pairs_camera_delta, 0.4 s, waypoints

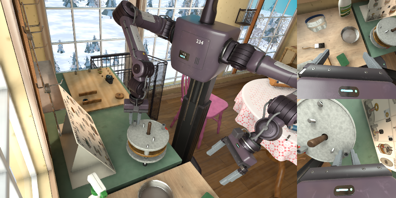R -69 109 1013, -11 81 57, -99 -3 -15, 26. L 239 233 722, -64 67 37, -13 -58 80, 110. Base. Camera 836, 11 -81 -57

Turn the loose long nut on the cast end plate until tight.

R: position x=+0 y=+0 z=+0 rotation rx=+5.9 ry=-43.3 rz=-30.6 | L: position x=+0 y=+0 z=+0 rotation rx=+0.0 ry=+0.0 rz=-0.1 | base forward=+0 left=+0 turn_left=+0.0
